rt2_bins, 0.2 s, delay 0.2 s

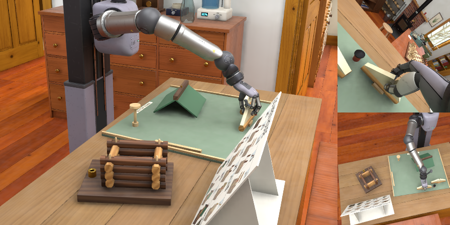R 670 -199 60, 0 0 -100, 100 -6 0, 20, tips 13 24 104, 20 57 105, 5 57 105, -9 34 55. Base. Camera 933 -1645 643, -34 86 -38, 93 37 2

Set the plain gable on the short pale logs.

0 128 128 128 128 128 128 187 128 130 128 128 126 128 128 126 128 128 128 128 128 128 128
